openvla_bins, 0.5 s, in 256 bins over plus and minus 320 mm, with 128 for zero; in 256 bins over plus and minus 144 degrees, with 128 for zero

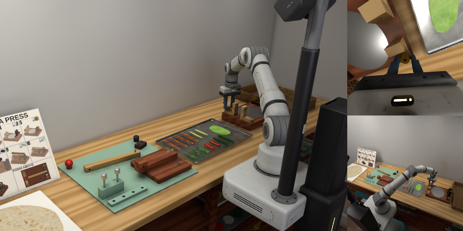R 308 -50 2180, -4 91 41, -91 14 -39, 33. Base. Camera 890, 4 -92 -40

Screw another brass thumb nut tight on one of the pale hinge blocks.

128 128 128 130 79 106 76 128 128 128
